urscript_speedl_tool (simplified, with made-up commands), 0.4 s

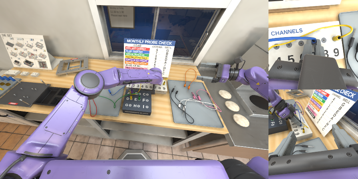R 413 371 441, -81 28 52, 46 -25 85, 94. L 165 523 489, 24 81 53, 91 0 -41, 11. Base. Head 0 52. Camera 596, 0 78 62, 100 0 0

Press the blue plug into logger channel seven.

right: speedl(in_tool([0.000, 0.000, 0.000, 0.00, 0.00, 0.00]), a=5)
right: rq_move(0)
left: speedl(in_tool([-0.008, 0.000, 0.009, 0.00, 0.00, 0.00]), a=5)
left: rq_move(255)
set_base([0.000, 0.000, 0.000])
set_head([0.00, 0.00])
